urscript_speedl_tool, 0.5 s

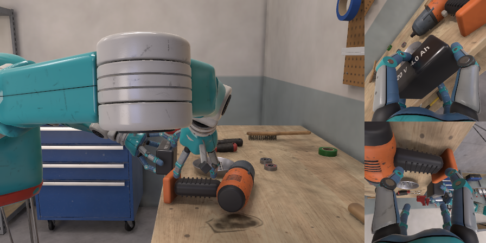R 26 236 736, -11 75 65, -75 -49 44, 108, tips 0 -62 126, 58 0 127, 0 60 127, -60 0 126. L -49 291 922, 89 41 -20, -19 -5 -98, 119, tips 0 69 123, 44 0 123, 0 -63 124, -43 0 123. Camera 1247, 0 20 98, 100 0 0

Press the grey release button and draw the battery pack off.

speedl(in_tool([-0.047, -0.061, -0.014, 0.51, 0.27, 0.33]), a=5) # right
rq_move(0) # right
set_thumb([0.000, 0.000, 0.000]) # right
set_index([0.000, 0.000, 0.000]) # right
set_middle([0.000, 0.000, 0.000]) # right
set_ring([0.000, 0.000, 0.000]) # right
speedl(in_tool([-0.022, -0.012, 0.032, 0.08, 0.01, -0.04]), a=5) # left
rq_move(46) # left
set_thumb([0.000, 0.000, 0.000]) # left
set_index([0.000, 0.000, 0.000]) # left
set_middle([0.000, 0.000, 0.000]) # left
set_ring([0.000, 0.000, 0.000]) # left
